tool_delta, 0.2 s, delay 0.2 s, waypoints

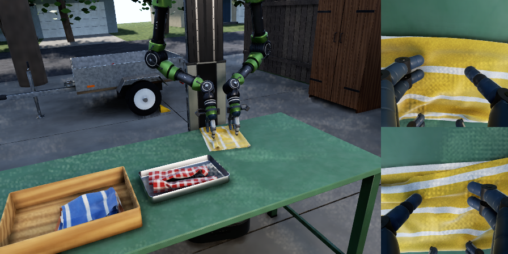R 83 634 1423, 0 100 0, -16 0 99, 65, tips 0 -42 146, 12 40 147, -12 41 147. L 211 633 1447, 0 100 0, 16 0 -99, 58, tips 0 38 146, 12 -37 147, -12 -37 147. Base. Camera 673, -2 39 92, 100 5 0

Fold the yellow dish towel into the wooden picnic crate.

R500500523501500500499t500500500i500500500m500500500 L501500523502500499499t500500500i500500500m500500500 B500500500
